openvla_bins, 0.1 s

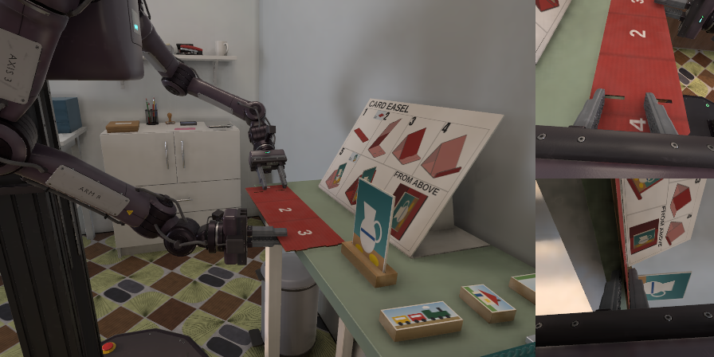R 29 123 689, 100 0 2, 1 -95 -30, 9. L 20 17 965, 22 78 -58, -96 7 -26, 50. Base. Camera 328, 1 -95 -30

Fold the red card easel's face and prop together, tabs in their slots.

128 128 128 128 128 128 0 128 128 128 128 128 128 117 128 128 128
